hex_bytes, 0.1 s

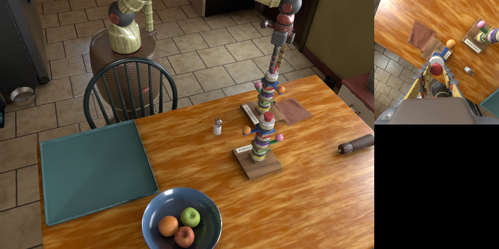R 378 833 1126, 0 100 1, -53 0 -85, 33. Base. Camera 1130, 1 73 68, 100 -1 0

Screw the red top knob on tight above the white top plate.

800800800802802A9DFFF800800800
